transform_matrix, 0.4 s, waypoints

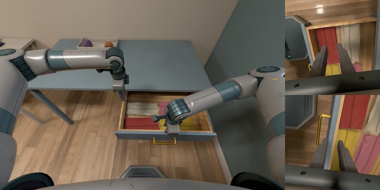R 385 -138 883, 11 0 -99, 99 0 11, 27. L 532 110 989, 0 0 -100, 100 0 0, 27. Base. Head 0 52. Camera 131 0 1525, 61 0 -79, 0 -100 0
right matrix: 0.001 0.994 0.106 0.385 1.000 -0.001 -0.001 -0.138 0.000 0.106 -0.994 0.883; gripper: 0.027
left matrix: -0.001 1.000 -0.001 0.532 1.000 0.001 0.001 0.110 0.001 -0.001 -1.000 0.989; gripper: 0.027
base: 0.000 0.000 0.000
head: -0.002 0.908

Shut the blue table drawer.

right matrix: 0.001 0.939 0.343 0.326 1.000 -0.001 -0.001 -0.148 -0.001 0.343 -0.939 0.771
